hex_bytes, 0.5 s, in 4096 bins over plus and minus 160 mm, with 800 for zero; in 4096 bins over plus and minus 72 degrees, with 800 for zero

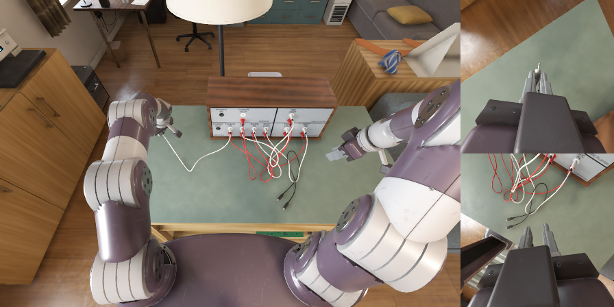R 338 559 375, -24 93 28, 77 1 64, 24. L -316 725 606, -31 90 30, 69 0 73, 11. Base. Head 0 55. Camera 788, 0 83 56, 100 0 0

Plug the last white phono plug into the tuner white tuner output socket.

7FD805801800800800BFA4CFAAD35F75C7FC95FFEB800800800800800
